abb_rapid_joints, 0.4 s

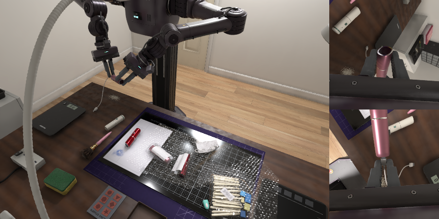R joints 106 15 -104 94 -61 9 -72, 502 60 209, 14 28 -95, 89 -45 0, 9. L joints 87 72 -94 117 -35 -1 -2, 546 158 230, 52 -56 -65, 47 -45 76, 26. Torso joints 699. Camera 1142 709 716, -68 -38 -63, -50 87 1
T_ROB_R: MoveAbsJ [106.0,15.2,-104.3,93.7,-61.2,9.3,-71.5], vmax, fine, tool0;
T_ROB_R: g_MoveTo 8.6;
T_ROB_L: MoveAbsJ [87.5,71.8,-93.9,117.2,-35.0,-1.1,-1.8], vmax, fine, tool0;
T_ROB_L: g_MoveTo 25.5;
Set_torso [699.1];

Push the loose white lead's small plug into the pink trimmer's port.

T_ROB_R: MoveAbsJ [105.7,14.5,-104.2,91.9,-60.3,10.1,-73.4], vmax, fine, tool0;
T_ROB_R: g_MoveTo 0.0;
T_ROB_L: MoveAbsJ [87.4,71.7,-93.9,117.3,-34.9,-1.3,-1.6], vmax, fine, tool0;
T_ROB_L: g_MoveTo 0.1;
